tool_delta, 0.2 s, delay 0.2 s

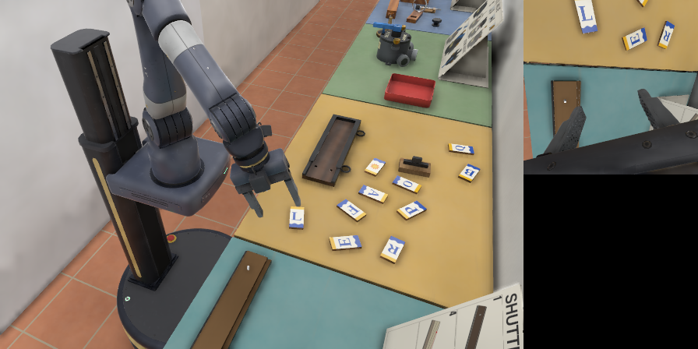R 27 602 576, 37 92 -9, 93 -37 2, 75. Base. Camera 795, -1 67 75, 100 1 0

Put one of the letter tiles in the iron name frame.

R521537564484518568500 B500500500
